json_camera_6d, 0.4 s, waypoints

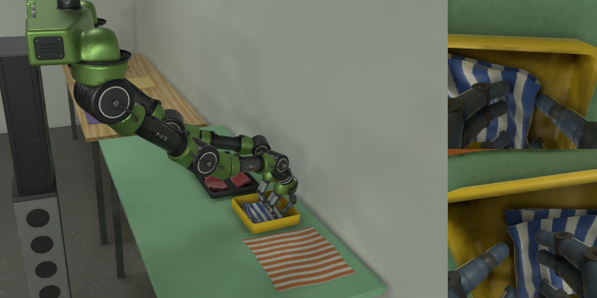R 210 235 1814, -16 86 49, -93 4 -37, 27, tips 0 -23 145, 12 22 146, -12 21 146. L 183 205 1876, -8 95 29, 94 -2 34, 27, tips 0 23 146, 12 -22 147, -12 -22 147. Base. Camera 1014, 3 -90 -43
{"right": {"position": [0.210, 0.235, 1.814], "rotation": [0.337, 0.516, -0.788, -0.928, 0.041, -0.370], "gripper": 0.027, "thumb": [0.000, -0.023, 0.145], "index": [0.012, 0.022, 0.146], "middle": [-0.012, 0.021, 0.146]}, "left": {"position": [0.183, 0.205, 1.876], "rotation": [-0.330, -0.299, 0.895, 0.940, -0.022, 0.339], "gripper": 0.027, "thumb": [0.000, 0.023, 0.146], "index": [0.012, -0.022, 0.147], "middle": [-0.012, -0.022, 0.147]}, "base": [0.000, 0.000, 0.000]}

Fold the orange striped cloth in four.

{"right": {"position": [0.212, 0.192, 1.794], "rotation": [0.347, 0.514, -0.785, -0.935, 0.117, -0.336], "gripper": 0.028, "thumb": [0.000, -0.024, 0.145], "index": [0.012, 0.022, 0.146], "middle": [-0.012, 0.022, 0.146]}, "left": {"position": [0.187, 0.161, 1.856], "rotation": [-0.320, -0.304, 0.897, 0.948, -0.107, 0.301], "gripper": 0.028, "thumb": [0.000, 0.023, 0.146], "index": [0.012, -0.022, 0.147], "middle": [-0.012, -0.022, 0.147]}, "base": [0.000, 0.000, 0.000]}
